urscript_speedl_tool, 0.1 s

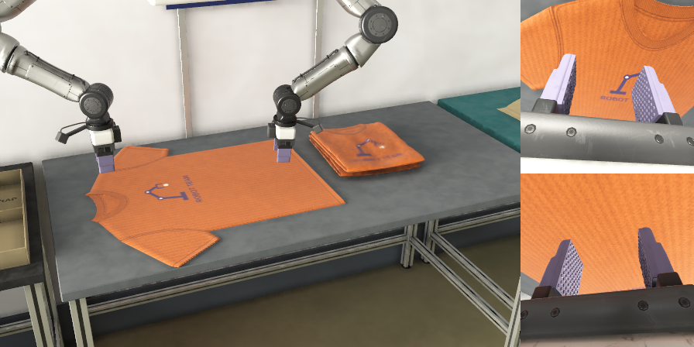R 59 813 1702, -7 99 8, 11 9 -99, 60. L -415 730 1476, 0 100 0, -33 0 94, 60. Base. Camera 1718, 0 46 89, 100 1 0

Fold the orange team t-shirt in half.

speedl(in_tool([0.212, 0.134, -0.021, -0.17, 0.09, -0.47]), a=5) # right
rq_move(92) # right
speedl(in_tool([0.000, 0.000, 0.000, 0.00, 0.00, 0.00]), a=5) # left
rq_move(92) # left
set_base([0.000, 0.000, 0.00])
